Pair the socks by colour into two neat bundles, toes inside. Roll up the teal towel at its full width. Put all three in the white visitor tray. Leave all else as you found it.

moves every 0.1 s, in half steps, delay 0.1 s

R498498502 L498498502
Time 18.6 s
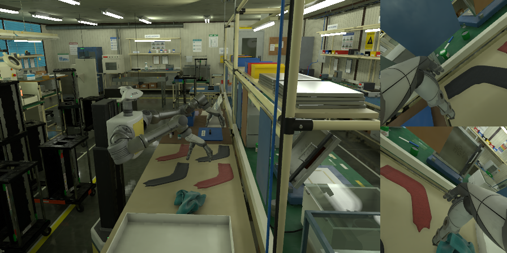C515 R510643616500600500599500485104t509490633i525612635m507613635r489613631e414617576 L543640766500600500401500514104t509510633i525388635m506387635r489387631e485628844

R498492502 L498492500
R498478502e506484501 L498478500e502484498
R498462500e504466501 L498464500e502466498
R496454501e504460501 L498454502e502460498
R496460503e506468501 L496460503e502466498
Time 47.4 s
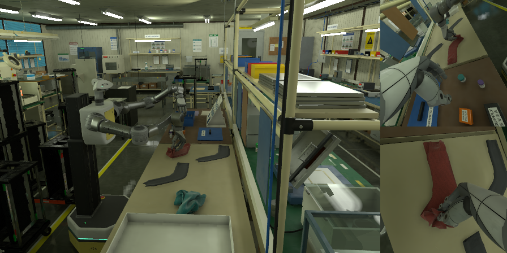C515 R470675736445577467565564541000t516538635i525553635m506555636r489551632e422626677 L477638853500600500468500595044t514479634i525419635m506419635r489418631e399621910

R520524513486500516500t505537483
Rt505537483
Rt505536483
Rt505536483
Rt505536483
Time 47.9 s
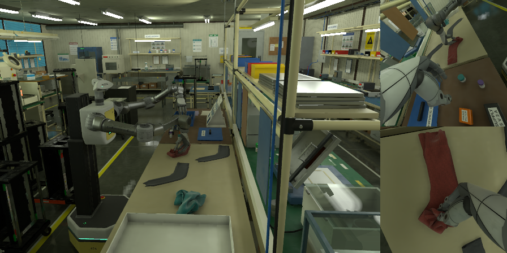C515 R473678737440570462560571537000t516538635i525553635m506554636r489551632e425626685 L477638853500600500468500595044t514479634i525419635m506419635r489418631e398621910

Rt505537483
Rt505537483
R500500498t505537483 L500498498
Rt505536483
Rt505536483
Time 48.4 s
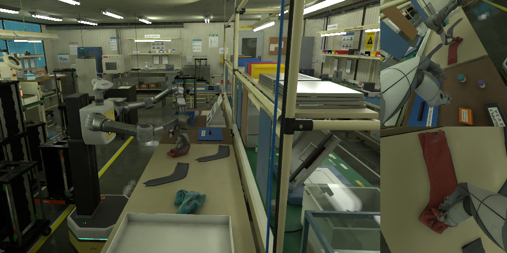C515 R473678737440571463560571537000t516538635i525553635m506555636r489551632e425626685 L478638853500600500468500595044t514479634i525419635m506419635r489418631e399621910

Rt505536483
Rt505537483
R498496498502500500500t504532486i495484492m500492495r500503500
R498494498502500498500t501513495i499501499m501506499r499512501
R500492498503500495500t498490499i500521501m501518500r500524502
R500488500505500493500t497481500i499524501m500522501r500523500
R498476500508500489500t496476500i499522499m500518499
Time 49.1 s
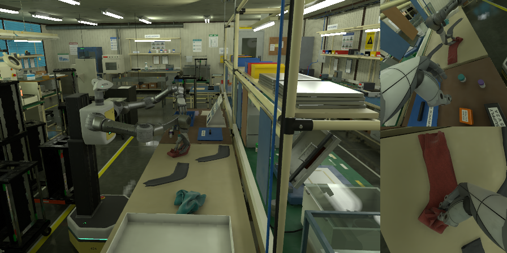C515 R473678737441572463561569538003t517540633i526559636m507562635r488563633e425626684 L478638853500600500468500595044t514479634i525419635m506419635r489418631e399621910

R498460498513500480500t498486500i499514499m500513499r500509498
R495452495516500471500t499496500i499506499m500506499r500506499e480484448
R489454494520500469500i500502500
R482468488522500469500
R475484483522500469500 L498498498
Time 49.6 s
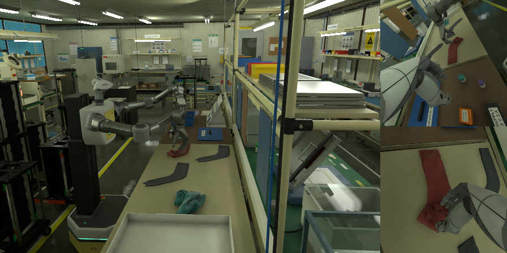C515 R474669737457586472573551545046t513519634i525582635m506582635r489581631e420624673 L478638853500600500468500595044t514479634i525419635m506419635r489418631e399621910

R471494480522500469500
R469498480522500469500
R469498480522500469500
R467500481521500467500
R469500480522500469500
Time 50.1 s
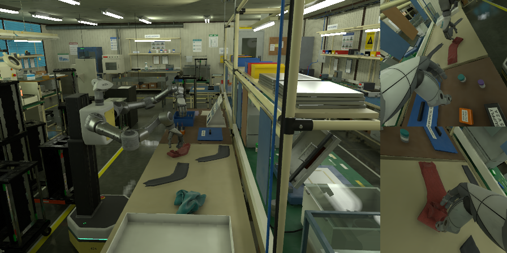C515 R467667734488599492584515552046t513520634i525582635m506582635r489582631e402632650 L478638853500600500468500595044t514479634i525419635m506419635r489418631e399621910

R469500480522500469500
R471512482520500471500
R478534485517500477500
R484538490510500484500
R493524495
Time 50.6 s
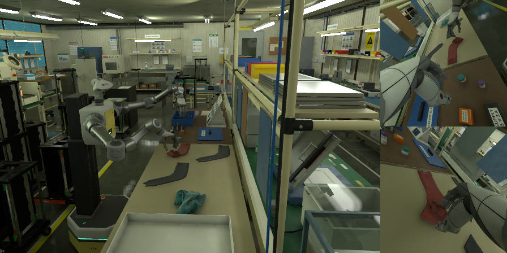C515 R462670730512599507584486552046t513520634i525582635m506582635r489582631e388641640 L477638853500600500468500595044t514479634i525419635m506419635r489418631e399622910

hold
hold
hold
R500518502t501505500i500497500m500497500r500497500
R503534506t501506500i500495500m500496500r500495500
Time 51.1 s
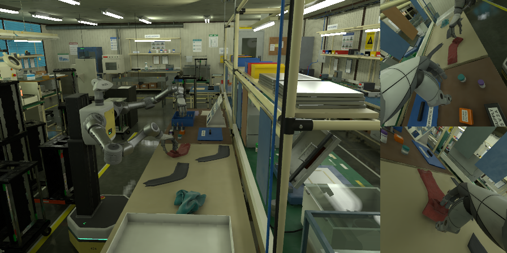C515 R462673730515599509584483552046t513520634i525582635m506582635r489582631e385644639 L478638853500600500468500595044t514479634i525419635m506419635r489418631e399621910

R505540507502500500500t501506500m500496500
R505534505t501505500i500495500m500496500r500495500
R505524503502500498500t501504500i500495500m500496500r500496500
R503510504501500496500t501504500m500496500r500496500
R503506504501500496500t501504500i500496500m500496501r500496500
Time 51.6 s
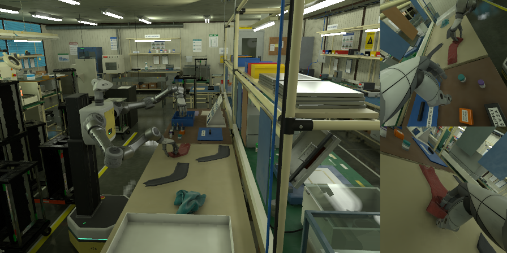C515 R463681731515598510584482552032t515527634i525574635m506575635r489575631e385650641 L478638853500600500468500595044t514479634i525419635m506419635r489418631e399621910

R503506504504500497500t501504500i500496500m500496501r500496500
R502506502503500495500t501504500i500496500m500496500r500496500
R502506502503500493500t501504500i500496500m500495500r500496500
R502508502503500493500t501504500i500496500r500496500
R502508502505500493500t501504500i500496500m500496500r500496500
